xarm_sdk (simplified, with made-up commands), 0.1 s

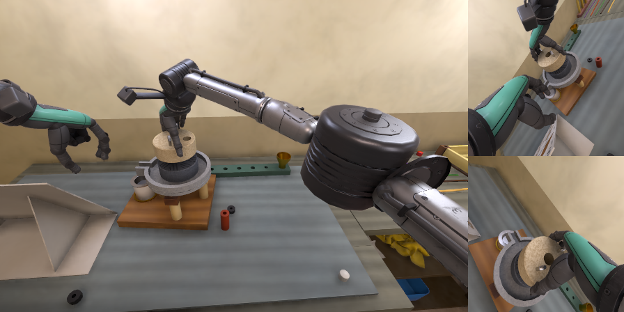R 651 127 250, -1 1 -100, 91 41 0, 96, tips 15 -14 122, 22 112 120, 4 112 123, -13 108 122, -29 105 101. L 517 275 291, 0 0 -100, -86 50 0, 42, tips 15 -19 125, 24 -75 126, 6 -76 126, -10 -40 66, -21 -39 60. Base. Head -4 29. Camera 132 -6 551, 82 -6 -56, -7 -100 1
right.set_servo_cartesian([651.3, 126.8, 249.5, -179.8, -0.4, 114.3])
right.set_gripper_position(850)
right.move_thumb(14.7, -13.5, 122.0)
right.move_index(21.8, 112.2, 120.3)
right.move_middle(4.4, 111.9, 123.4)
right.move_ring(-12.7, 107.7, 121.5)
right.move_little(-28.5, 104.8, 101.3)
left.set_servo_cartesian([516.9, 275.5, 290.8, -179.9, 0.3, -120.2])
left.set_gripper_position(370)
left.move_thumb(14.7, -18.6, 124.6)
left.move_index(24.1, -75.1, 125.6)
left.move_middle(5.9, -75.8, 125.7)
left.move_ring(-10.1, -40.2, 66.2)
left.move_little(-21.3, -39.1, 59.6)
base.move(0.0, 0.0, 0.0)
head.move(-3.9, 29.1)

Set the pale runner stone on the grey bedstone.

right.set_servo_cartesian([649.6, 126.0, 251.0, -179.8, -0.4, 113.8])
right.set_gripper_position(849)
right.move_thumb(11.0, 18.3, 124.1)
right.move_index(19.9, 84.1, 126.2)
right.move_middle(4.8, 92.7, 125.3)
right.move_ring(-10.7, 95.0, 124.4)
right.move_little(-28.2, 104.8, 101.3)
left.set_servo_cartesian([515.6, 275.1, 291.7, -179.8, 0.4, -120.2])
left.set_gripper_position(372)
left.move_thumb(14.8, -18.5, 124.6)
left.move_index(24.1, -75.0, 125.6)
left.move_middle(5.9, -75.9, 125.7)
left.move_ring(-10.1, -40.2, 66.3)
left.move_little(-20.9, -39.2, 59.6)
base.move(0.1, 0.0, 0.0)
head.move(-3.9, 29.2)
